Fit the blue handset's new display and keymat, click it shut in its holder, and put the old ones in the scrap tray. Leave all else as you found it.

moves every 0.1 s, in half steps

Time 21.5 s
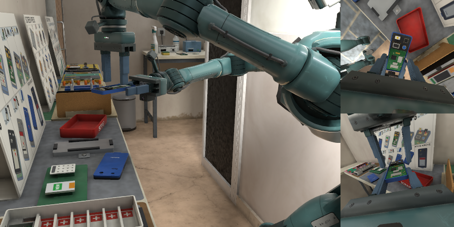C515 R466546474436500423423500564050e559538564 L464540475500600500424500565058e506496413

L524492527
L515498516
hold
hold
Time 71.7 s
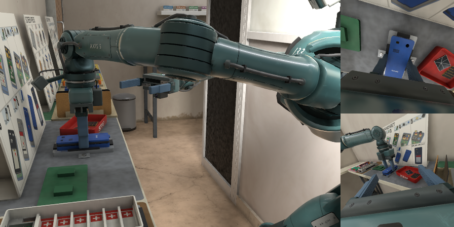C515 R476546485436499423423500564110e569537574 L451567434500600500475500597050e506511382

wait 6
L500500500498500500510
L500500500498500500508
L500502500500500500500
hold
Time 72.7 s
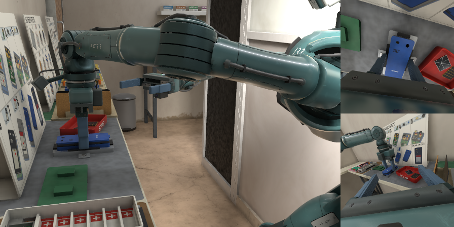C515 R476546486436499423423500564110e569537574 L451568434500600500475500597058e505511382

L500496500
L500486500
L500478500
L498476502
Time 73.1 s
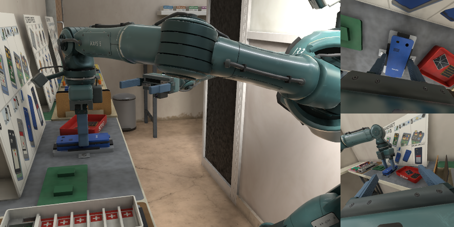C515 R476546485436499423423500564110e569537574 L451565433500600500475500597058e506510382

L498482500
L500490500
hold
hold
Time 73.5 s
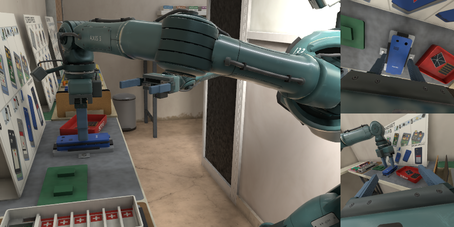C515 R476546485436499423423500564110e569537574 L450563434500600500475500597058e506509383

L500500500500500498472
hold
L500500500500500500500
hold
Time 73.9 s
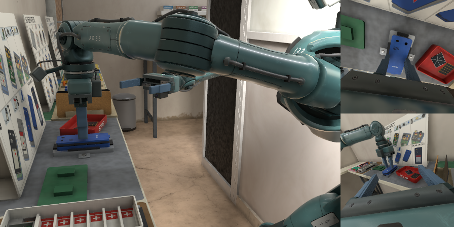C515 R476546486436499423423500564110e569537574 L450563434500600500475500597035e506510383

L500500500
hold
hold
L500504500
L500508500
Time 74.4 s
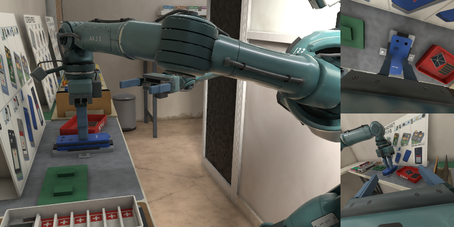C515 R476546485436499423423500564110e569537574 L451563434500600500475500597030e506510383

L500512500
L500512500
L500512500
L500518500
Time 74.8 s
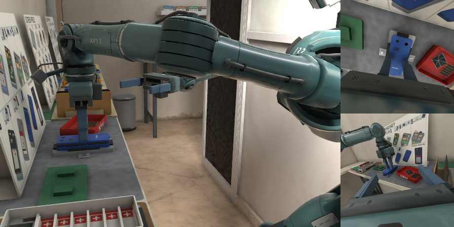C515 R476546485436499423423500564110e569537574 L450564434500600500475500597030e506510382

L500522500
L500524500
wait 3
L500510498
L502492500
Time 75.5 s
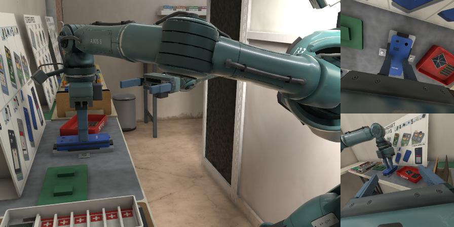C515 R476546486436499423423500564110e569537574 L451564434500600500475500597030e506511382

L510462502e506476501
L523428507
L534410509
L534414509500500500540
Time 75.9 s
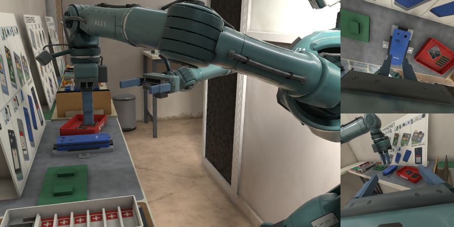C515 R476546486436499423423500564110e569537574 L455552435500600500475500597030e507505382

L527432506500500500540
L519456505500500498540
L509480503500500498540
L502494502500500500540
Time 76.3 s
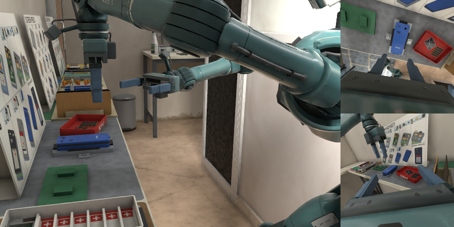C515 R476546485436499423423500564110e569537574 L459542436500600500475500597060e509501382

L500500500500500500540
L500500498500500500540
L500500500500500500532
L500500500
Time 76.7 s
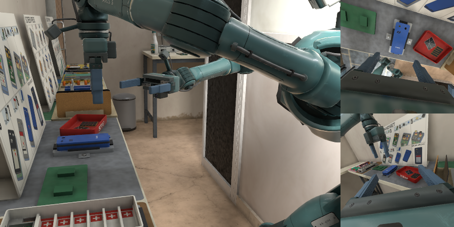C515 R476546485436499423423500564110e569537574 L459542436500600500475500597096e509501382

hold
hold
hold
hold
